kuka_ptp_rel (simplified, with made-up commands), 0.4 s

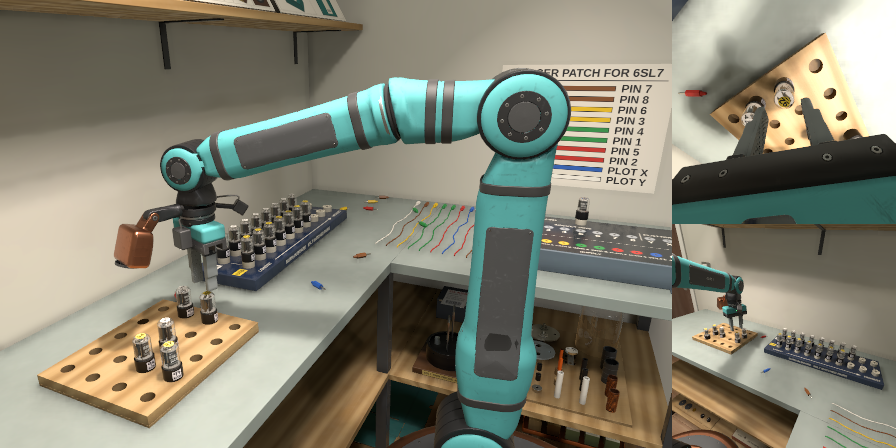R joints 8 -7 112 0 75 -59, 577 -73 112, 0 0 -100, -78 63 0, 42. Base. Camera 227 745 514, 11 -94 -33, -99 -11 -2

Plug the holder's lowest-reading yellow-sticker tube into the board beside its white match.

PTP_REL {A1 0.00, A2 0.77, A3 3.29, A4 0.00, A5 -4.07, A6 -0.01}
